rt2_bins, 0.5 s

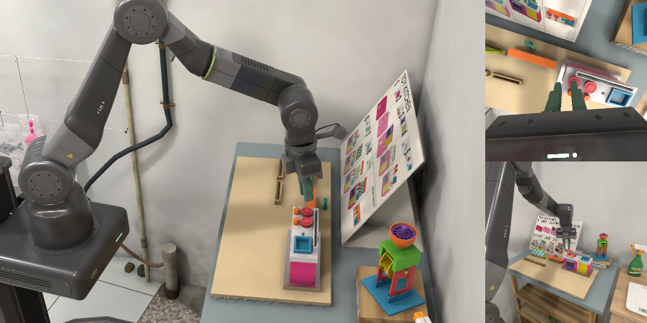R 592 155 156, 13 6 -99, 55 -84 2, 15. Base. Camera 803 -1018 1090, -24 78 -58, 95 30 0

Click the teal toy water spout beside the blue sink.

0 137 169 106 120 137 200 220 128 128 128
